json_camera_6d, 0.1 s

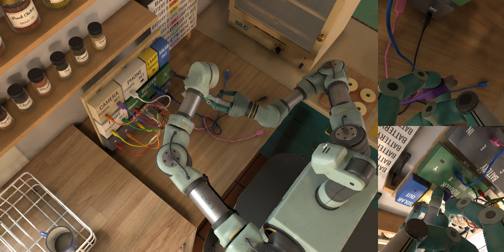R 74 -116 1362, -94 -35 6, -35 91 -23, 22, tips 0 29 102, 12 7 147, -12 7 147. L 14 -140 1361, -13 6 99, -23 -97 3, 18, tips 0 -28 100, 12 -2 144, -11 -2 144. Base. Camera 1333, 2 -45 -89
{"right": {"position": [0.074, -0.116, 1.362], "rotation": [-0.024, 0.237, 0.971, -0.353, 0.907, -0.230], "gripper": 0.022, "thumb": [0.000, 0.029, 0.102], "index": [0.012, 0.007, 0.147], "middle": [-0.012, 0.007, 0.147]}, "left": {"position": [0.014, -0.140, 1.361], "rotation": [-0.964, 0.223, -0.143, -0.230, -0.973, 0.030], "gripper": 0.018, "thumb": [0.000, -0.028, 0.100], "index": [0.012, -0.002, 0.144], "middle": [-0.011, -0.002, 0.144]}, "base": [0.000, 0.000, 0.000]}

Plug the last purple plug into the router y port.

{"right": {"position": [0.057, -0.098, 1.360], "rotation": [-0.062, 0.242, 0.968, -0.450, 0.859, -0.243], "gripper": 0.021, "thumb": [0.000, 0.028, 0.100], "index": [0.012, 0.008, 0.147], "middle": [-0.012, 0.007, 0.147]}, "left": {"position": [0.014, -0.140, 1.361], "rotation": [-0.965, 0.222, -0.141, -0.228, -0.973, 0.029], "gripper": 0.003, "thumb": [0.000, -0.028, 0.100], "index": [-0.003, -0.001, 0.137], "middle": [0.004, 0.000, 0.136]}, "base": [0.000, 0.000, 0.000]}
